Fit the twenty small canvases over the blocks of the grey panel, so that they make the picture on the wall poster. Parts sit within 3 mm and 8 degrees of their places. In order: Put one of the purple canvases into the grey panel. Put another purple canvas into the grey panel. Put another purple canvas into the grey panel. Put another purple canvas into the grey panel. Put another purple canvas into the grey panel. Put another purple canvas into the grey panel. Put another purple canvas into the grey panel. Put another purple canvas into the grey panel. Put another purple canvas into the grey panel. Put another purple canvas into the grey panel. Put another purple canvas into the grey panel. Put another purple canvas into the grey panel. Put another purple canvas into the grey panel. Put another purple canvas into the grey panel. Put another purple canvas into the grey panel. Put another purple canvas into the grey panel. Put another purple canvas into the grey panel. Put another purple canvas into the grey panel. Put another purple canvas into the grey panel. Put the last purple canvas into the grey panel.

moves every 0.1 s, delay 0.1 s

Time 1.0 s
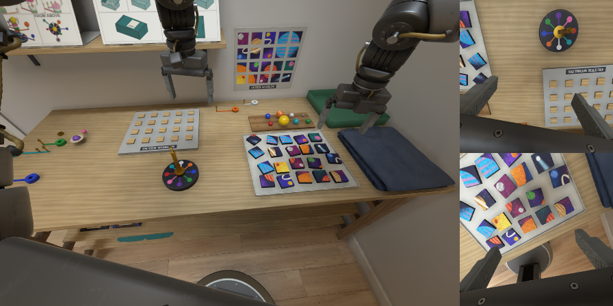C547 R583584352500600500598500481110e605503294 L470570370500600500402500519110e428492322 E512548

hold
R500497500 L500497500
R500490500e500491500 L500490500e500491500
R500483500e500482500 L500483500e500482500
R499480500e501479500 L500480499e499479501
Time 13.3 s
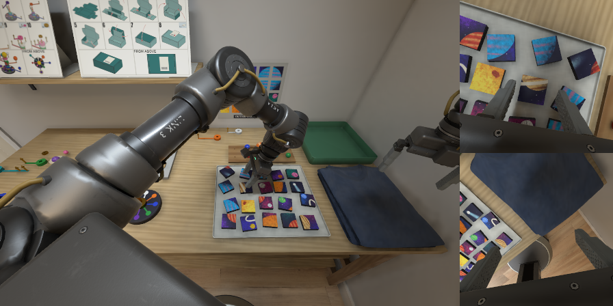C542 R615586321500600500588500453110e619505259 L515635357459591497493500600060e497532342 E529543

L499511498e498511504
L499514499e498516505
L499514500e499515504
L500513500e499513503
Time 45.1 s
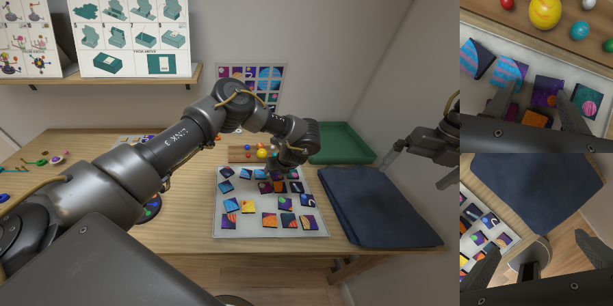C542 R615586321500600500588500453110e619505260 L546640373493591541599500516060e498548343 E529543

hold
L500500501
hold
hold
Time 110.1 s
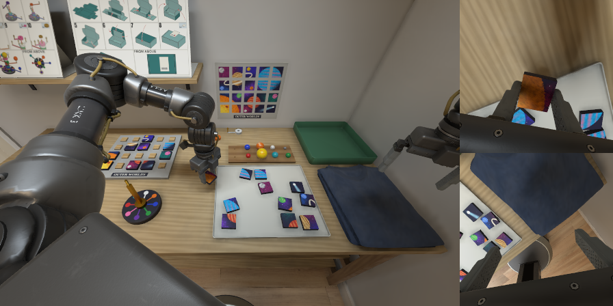C542 R615586321500600500588500453110e619505260 L475632358500600500561500580045e420538355 E529543

L445499522500513500500e454501481
L445499521500513501500
L445500520501513501500
L445500520500513500500
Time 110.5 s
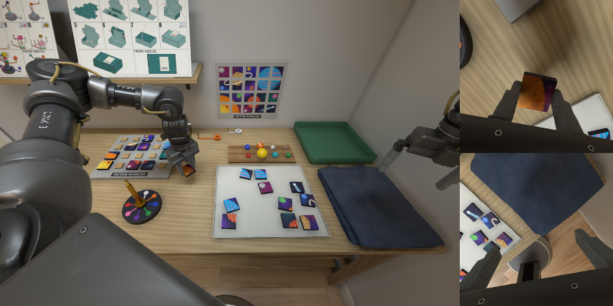C542 R615586321500600500588500453110e619505259 L456632366501600500573500569045e401539348 E529543

L445501519500513500500
L445502518500514500500
L444503518501514501500e475504481
L444503517501514501500
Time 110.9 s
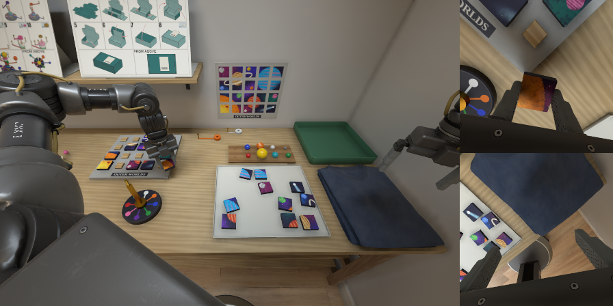C542 R615586321500600500588500453110e619505259 L431632374501600500585500552045e387542339 E529543

L444503516501513501500
L443504515500513500500
L444506514500513500500
L443507513500514501500
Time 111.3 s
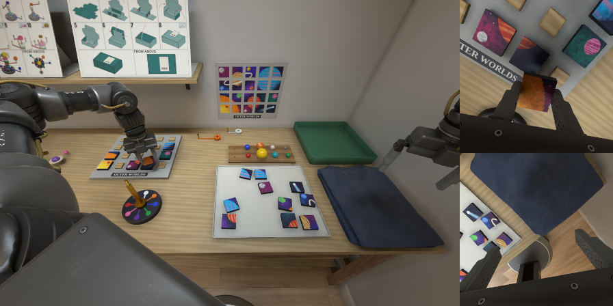C542 R615586321500600500588500453110e619505260 L409633381501600500593500536045e378545332 E529543

L443508512501514501500
L444509509501514501500
L445511506501513500500
L453512503500513500500
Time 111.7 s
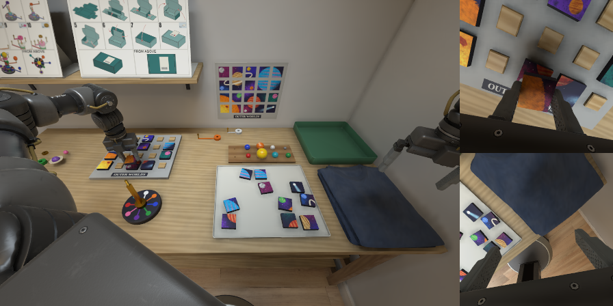C542 R615586321500600500588500453110e619505259 L386637385500600500598500518045e375548329 E529543

L463511501500513501500
L479506500
L492502499
hold
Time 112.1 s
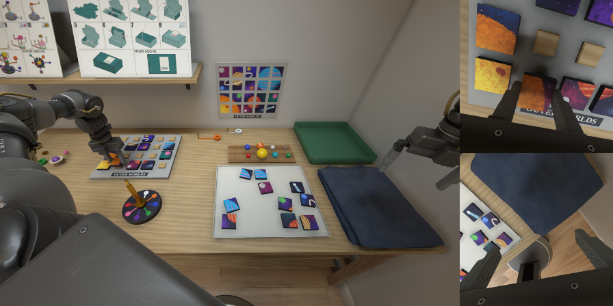C542 R615586321500600500588500453110e619505259 L371641386500600500600500502045e375550329 E529543

hold
hold
L501502501500501500500e500504501
L502504501e501506501
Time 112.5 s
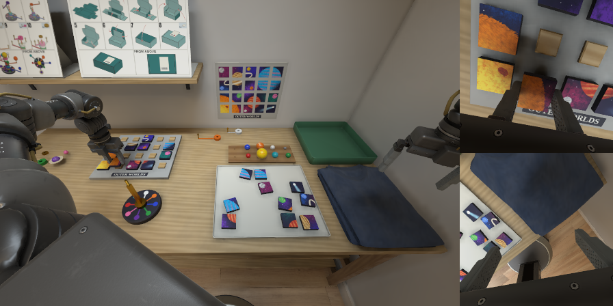C542 R615586321500600500588500453110e619505260 L370641385500600500600500502045e375550329 E529543

L501507500
L501508500
L500509500
L500507500500500500512
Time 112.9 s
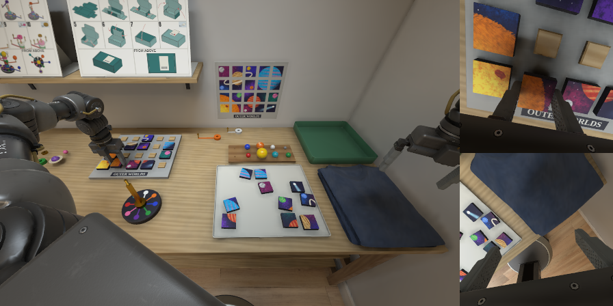C542 R615586321500600500588500453110e619504259 L370643386500600500600500501045e375551329 E529543

L500505500
L500504500
hold
hold
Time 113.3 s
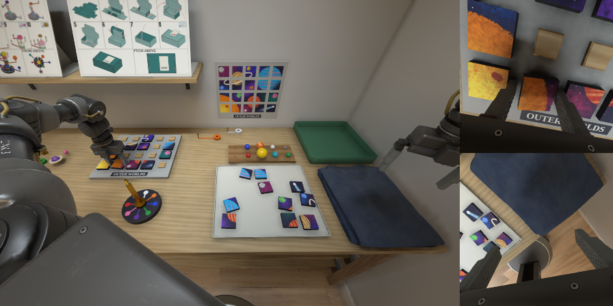C542 R615586321500600500588500453110e619504259 L371645386500600500600500501057e376552330 E529543

hold
hold
hold
L500486500
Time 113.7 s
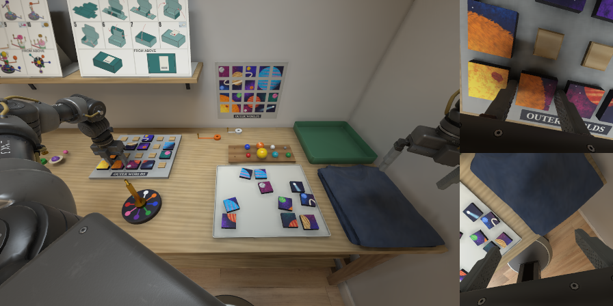C542 R615586321500600500588500453110e619504260 L371645386500600500600500501057e376552330 E529543

L503474501501501500504
L520472506503505499500
L538480510504509500500
L553486509505512500500
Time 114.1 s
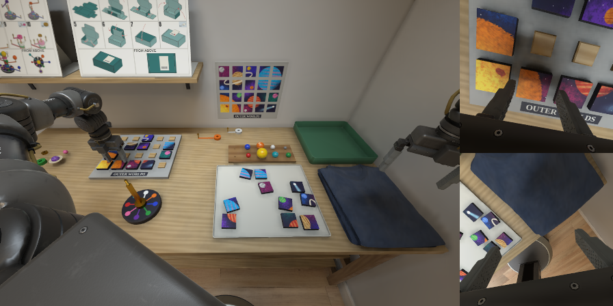C542 R615585321500600500588500453110e619504259 L373638387500600502600500499061e374550328 E529543

L558489504505513500500
L559491498505513499500
L560492494505513498500
L560494490505512498500
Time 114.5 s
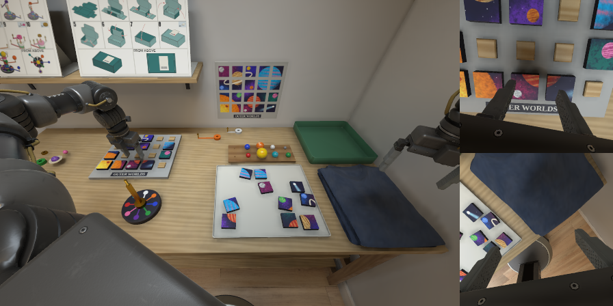C542 R615586321500600500588500453110e619504259 L395633389501600509598501482061e374549328 E529543

L560495487505512498500
L561496486505513497500
L560497485505513497500
L558497483505512497500e514493513
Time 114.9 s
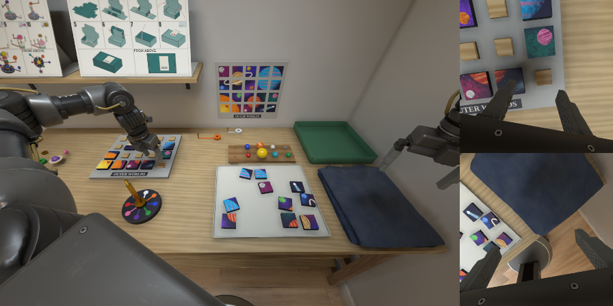C542 R615586321500600500588500453110e619504259 L416631385504599515595501468061e376548330 E529543

L558498481505512497500
L559498481505513497500
L558500480504513497500
L559500479504513496500
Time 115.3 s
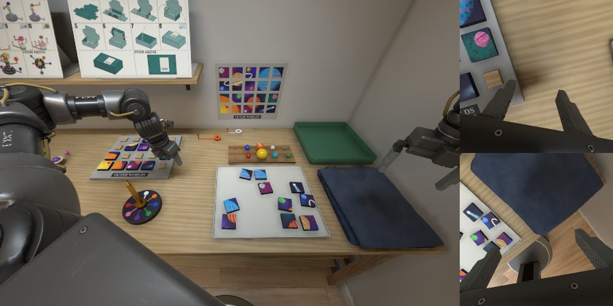C542 R615587321500600500588500453110e619505260 L439631379510597521588501452061e383547336 E529543

L558500478504513496500e530495521
L557500478504513496500e532495521
L558500478504513496500e537496522
L558501476504513495500e539500521
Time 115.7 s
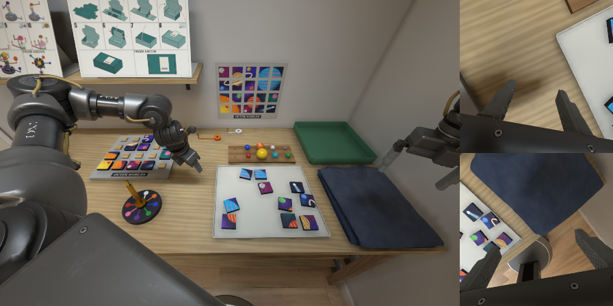C542 R615586321500600500588500453110e619505259 L465631369520595524576501435061e395545345 E529543

L557501476504512495500e542500520
L556501476503512495500e543501518
L557502475503513495500e547503517
L556503474503513496500
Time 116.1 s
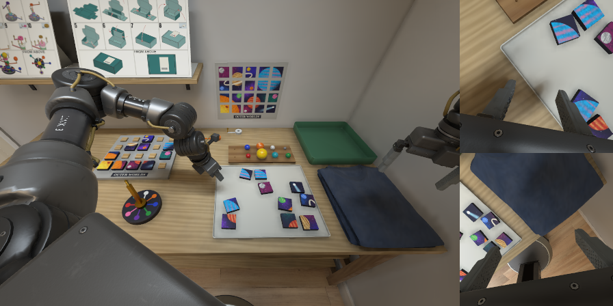C542 R615586321500600500588500453110e619505259 L488631360530592525564500423061e412544353 E529543

L557503474503513495500
L556503474503513495500
L556503473503512494500e549510507
L555504473503512495500e550510504
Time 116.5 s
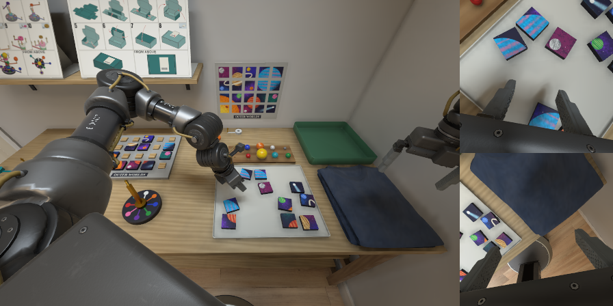C542 R615586321500600500588500453110e619505260 L508632351538590523551500414061e431547359 E529543

L555505472502513495500e547512501
L556505472502513494500e545513499
L556506471501513494500e543516498
L554507472501512494500e540519495
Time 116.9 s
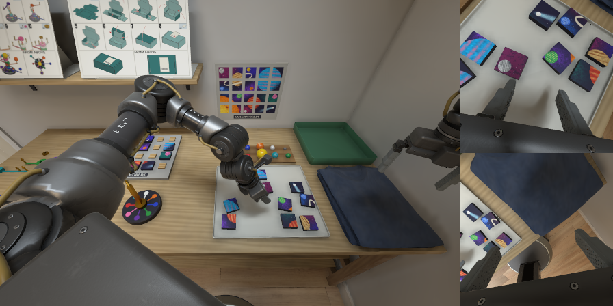C542 R615587321500600500588500453110e619505260 L533634339549585518533500406061e451552360 E529543

L555508471501513494500e540520492
L553509472502513494500
L552510472501513494500
L545511475500512494500
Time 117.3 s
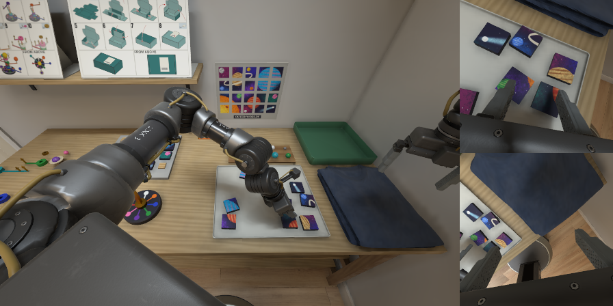C542 R615586321500600500588500453110e619505260 L553637329557582511519500402061e468559357 E529543

L536510481500511494500
L521506489500508496500
hold
L500500500
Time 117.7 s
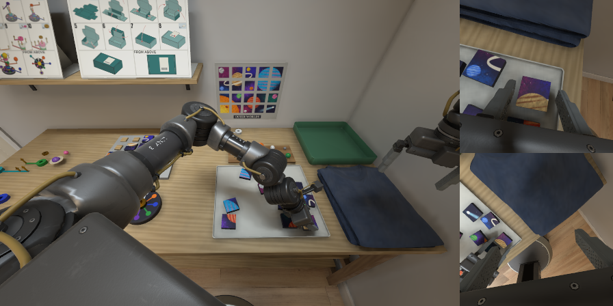C542 R615587321500600500588500453110e619505260 L570642320564577501502500400061e476567353 E529543

hold
hold
hold
L500506501500500500496
L500511502500499500500
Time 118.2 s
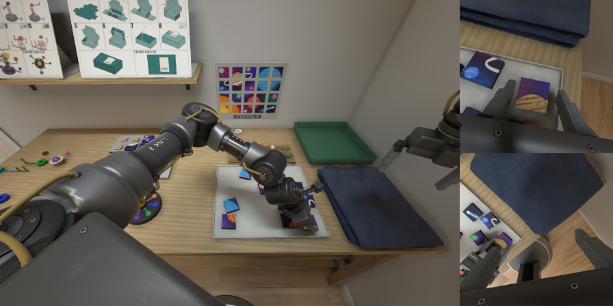C542 R615587321500600500588500453110e619505260 L570642320564577500501500400061e476567353 E529543

L499515502
L500513501
L500510500
L500506500
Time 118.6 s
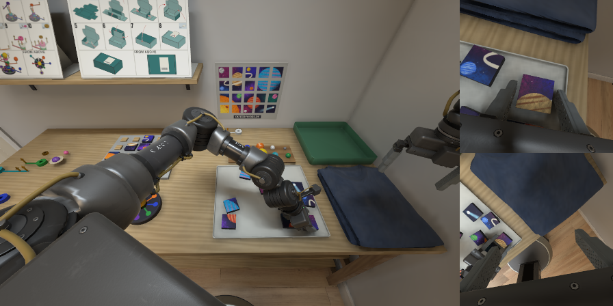C542 R615587321500600500588500453110e619505260 L570646320564577501502499400057e476571353 E529543

hold
L500501500
hold
L500500500500500500486
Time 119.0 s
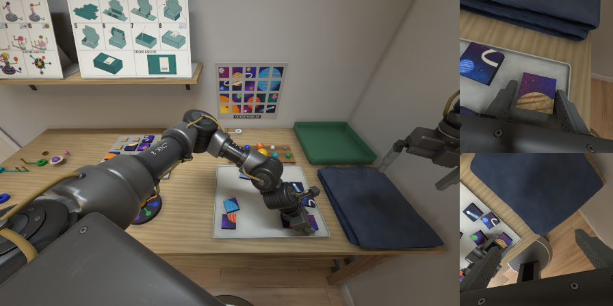C542 R615587321500600500588500453110e619505260 L570648320564577501502500400057e476573352 E529543

hold
hold
hold
hold
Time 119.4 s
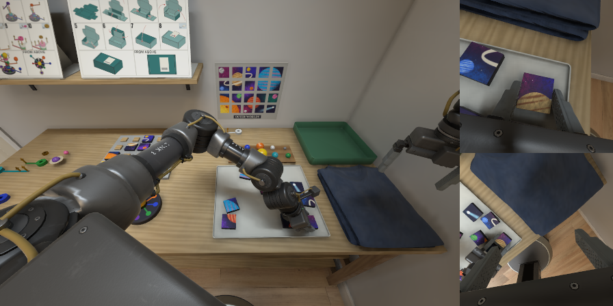C542 R615587321500600500588500453110e619505260 L570648320564577501502500400046e476573352 E529543

hold
L500487500500500500497
L497474502500499500500
L485471513501493500500e489474509
L470479526500486500500
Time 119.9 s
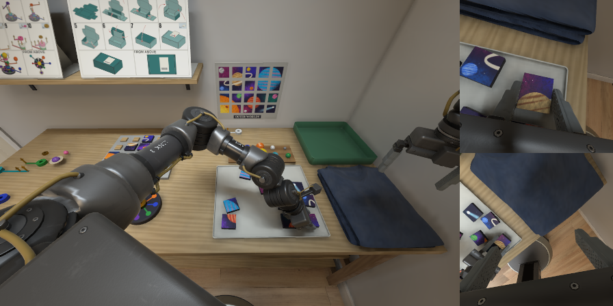C542 R615587321500600500588500453110e619505259 L570644321564577501502500400045e475569353 E529543

L459485535500482500500
L455488539500481500500
L454490539500481500500
L453492539500481500500e461486506
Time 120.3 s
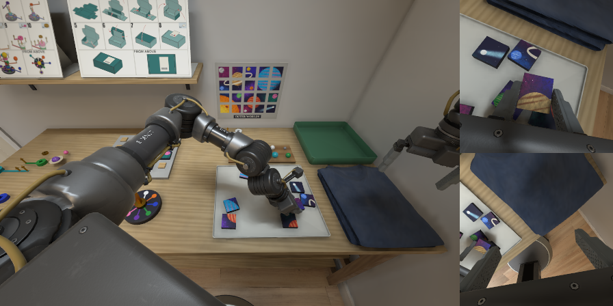C542 R615586321500600500588500453110e619505259 L556636333563577515524500403045e463562357 E529543

L452493539500481500500
L452494538500481500500
L451495538500481500500
L451496538500481501500
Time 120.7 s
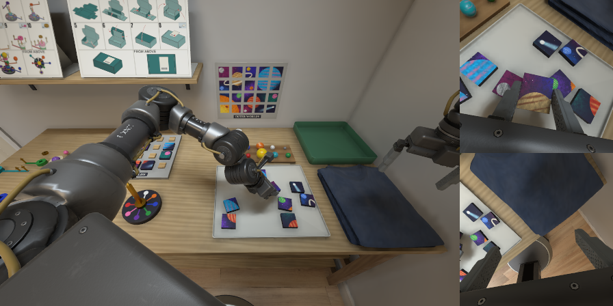C542 R615586321500600500588500453110e619505260 L539633346558576529545500411045e447557360 E529543

L451497537500481501500e466488498
L451496537501481501500
L450496537501481500500
L450497536500481500500
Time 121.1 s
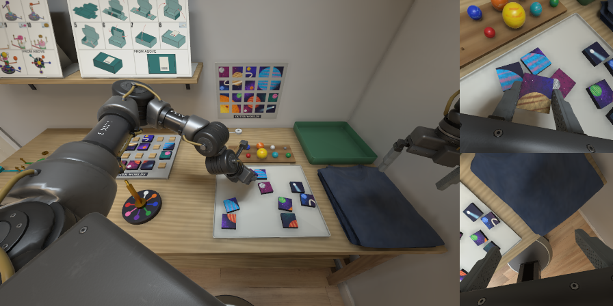C542 R615586321500600500588500453110e619505259 L517631363546577545569500428045e432553359 E529543

L449498536500481500500
L449498535500481500500e467494493
L448499535500481501500e470493492
L449499535500481501500e473495490
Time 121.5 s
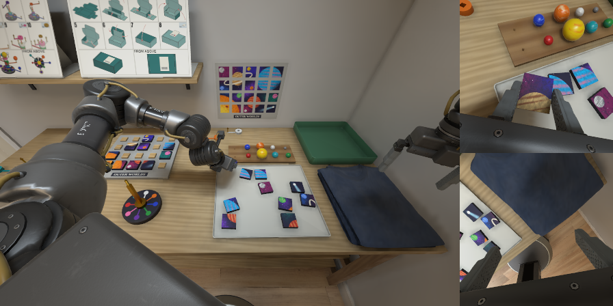C542 R615586321500600500588500453110e619505259 L497630377534576555586499448045e417552355 E529543

L449499534500481500500e472499489
L447499534500481500500e473497490
L446499533500481500500
L446500533501481501500
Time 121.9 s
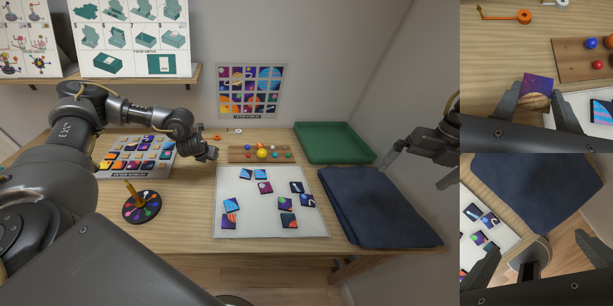C542 R615586321500600500588500453110e619505259 L476630391518577561596499472045e405551351 E529543

L448500531501481501500
L448501531500483500500
L447501530500488500500
L448501529
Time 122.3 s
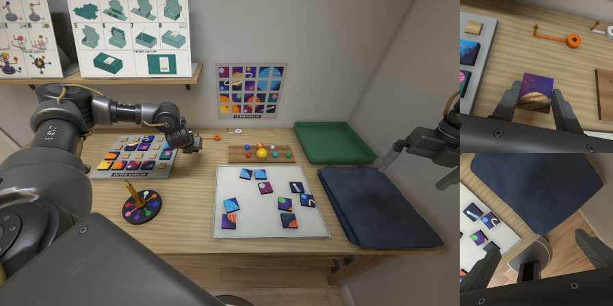C542 R615586321500600500588500453110e619505260 L458630402503576564600500495045e397551347 E529543

L448501529e470502481
L448502528e473501481
L448502528
L448502527
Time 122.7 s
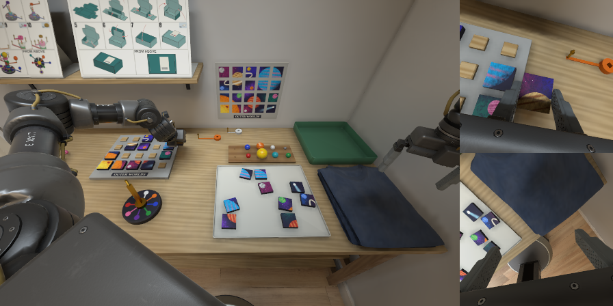C542 R615586321500600500588500453110e619505259 L434631415499577564600500502045e386552339 E529543

L447503526
L447503524
L446505523
L446505522
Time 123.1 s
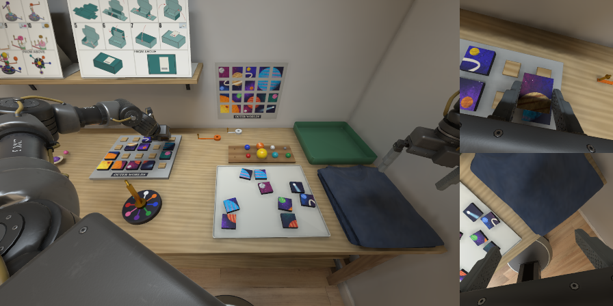C542 R615586321500600500588500453110e619505259 L413633425499577564600500502045e380554334 E529543

L446506519
L445507517
L444509513e503503504
L445509510e505504503
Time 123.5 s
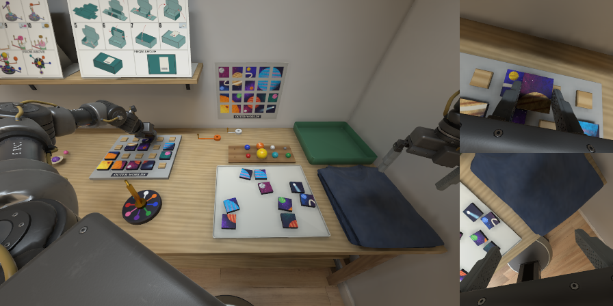C542 R615586321500600500588500453110e619505259 L391635433499577564600500502045e379556333 E529543

L452508505
L462508501
L478505499
L492502499
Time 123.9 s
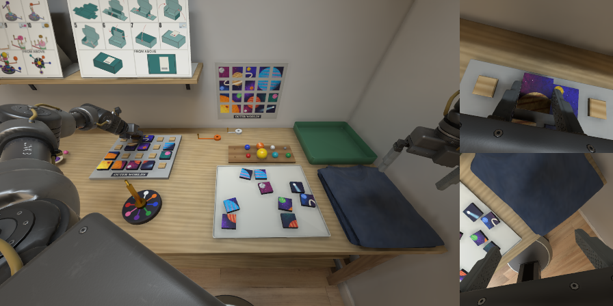C542 R615586321500600500588500453110e619505259 L372639436499577564600500501045e381559334 E529543

hold
hold
hold
L500503500
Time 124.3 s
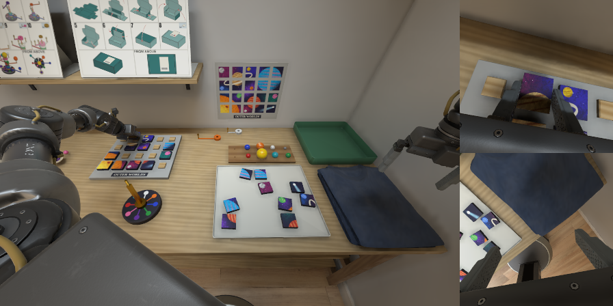C542 R615586321500600500588500453110e619505259 L370639436499576564600500502045e381559334 E529543

L501506500
L501508500
L501508500
L500508500
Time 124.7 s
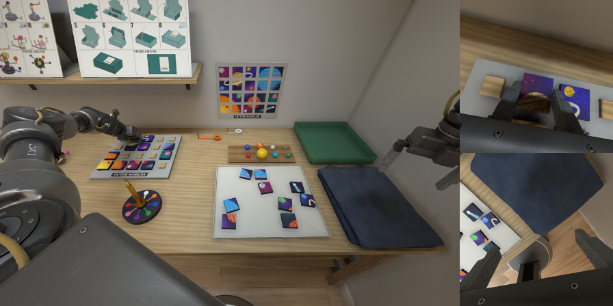C542 R615586321500600500588500453110e619505259 L370641436499576564600500502045e381560335 E529543

L500507500500500500511
L500505500
hold
hold
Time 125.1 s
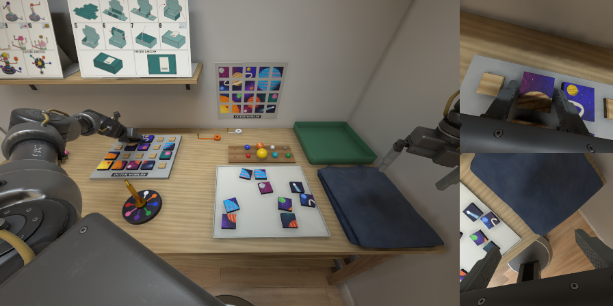C542 R615586321500600500588500453110e619505260 L370644436499577564600500502056e382562336 E529543

hold
hold
hold
L500486500
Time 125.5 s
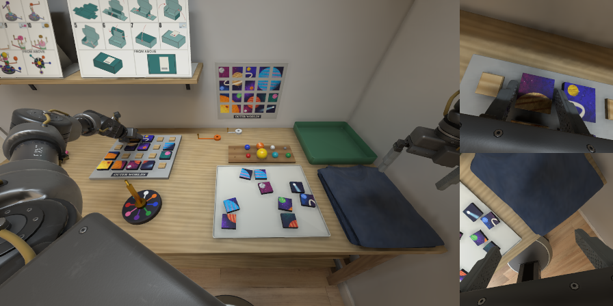C542 R615586321500600500588500453110e619505260 L370644436499577564600500502056e383562336 E529543

L503474498500500500504
L518475488498501500500
L536485477495501500500
L549493470494501500500
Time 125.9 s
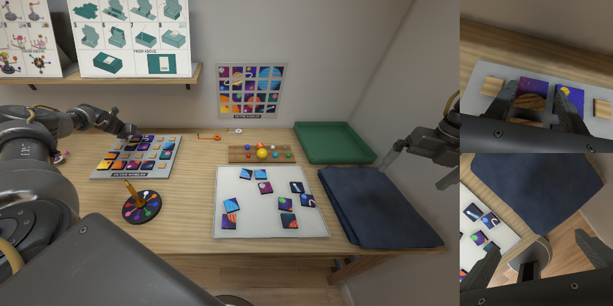C542 R615586321500600500588500453110e619505259 L372637434499577564600500502057e379558332 E529543

L554495469494501500500
L554498469493501500500
L555498469493501500500
L556499468493501500500
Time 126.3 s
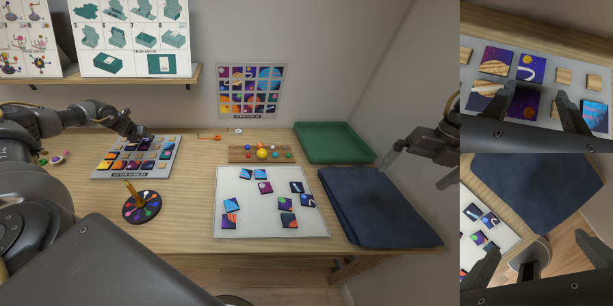C542 R615586321500600500588500453110e619505260 L392635423500582558600500500060e374554328 E529543

L557499469494501500500e510494510
L557500470493501500500e515492515
L556501470493501499500e519492518
L557502469493501499500
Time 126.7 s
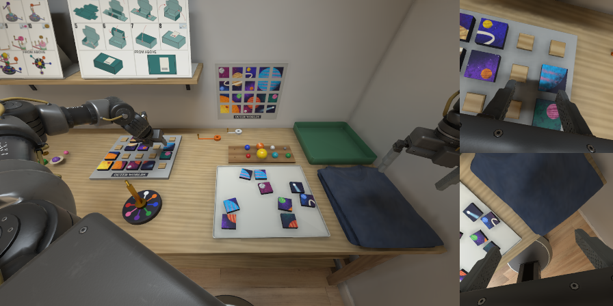C542 R615587321500600500588500453110e619505260 L414635411500586551600501499060e377553331 E529543

L556501470494501500500
L556500471493501500500
L556502471493501500500
L556502472493501500500e540493527
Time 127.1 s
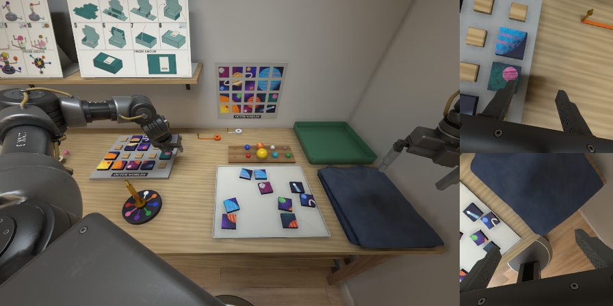C542 R615586321500600500588500453110e619505259 L437635399501590543600500497060e387550340 E529543

L556502472494501501500e546491527
L557501473494501500500
L556501472493501500500
L557501473493501500500
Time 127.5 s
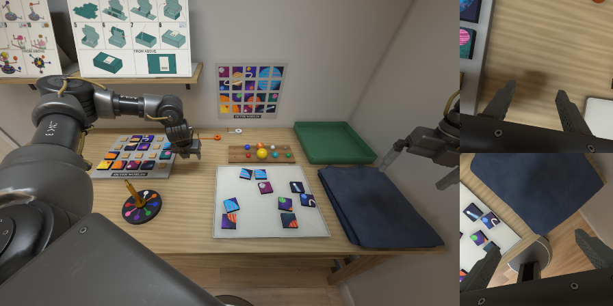C542 R615586321500600500588500453110e619505259 L459635388501594535600500496060e404547350 E529543

L557502473493501501500
L558502474494501501500e560492515
L558502476495501500500e561486510
L558502476
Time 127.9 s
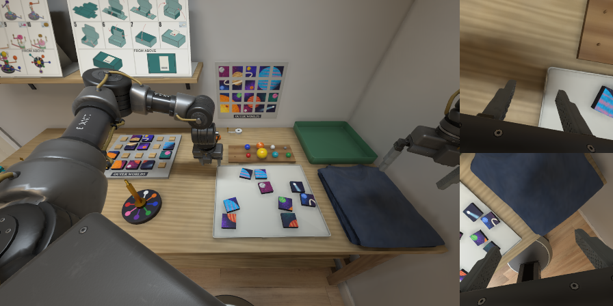C542 R615586321500600500588500453110e619504259 L482636377501596527600500495060e426546357 E529543

L557502478
L558502478e560501500
L558503479e566493494
L559503481e564493490
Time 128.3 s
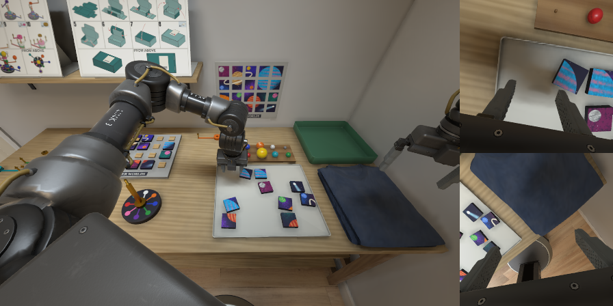C542 R615586321500600500588500453110e619504259 L505636369501597524600500494060e450543359 E529543

L560503482e562498486
L560503483
L559504485
L560504488
